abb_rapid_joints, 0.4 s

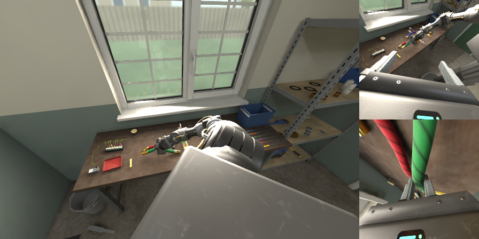R joints 16 57 -50 85 -13 -27 28, 520 -480 61, 62 -2 -79, -57 68 -46, 23. L joints 92 30 -74 85 -58 42 -118, 552 41 543, -23 -84 -49, -97 23 5, 110. Torso joints 888. Camera 91 -75 834, 36 -67 -64, -88 -48 0
T_ROB_R: MoveAbsJ [16.2,56.8,-50.1,85.5,-13.3,-27.3,27.9], vmax, fine, tool0;
T_ROB_R: g_MoveTo 22.9;
T_ROB_L: MoveAbsJ [91.6,30.5,-74.4,84.6,-58.4,42.3,-117.8], vmax, fine, tool0;
T_ROB_L: g_MoveTo 110.0;
Set_torso [888.4];

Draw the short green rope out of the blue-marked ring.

T_ROB_R: MoveAbsJ [17.2,52.1,-50.8,78.6,-12.2,-22.9,27.1], vmax, fine, tool0;
T_ROB_R: g_MoveTo 49.9;
T_ROB_L: MoveAbsJ [91.6,30.5,-74.4,84.7,-58.4,42.3,-117.8], vmax, fine, tool0;
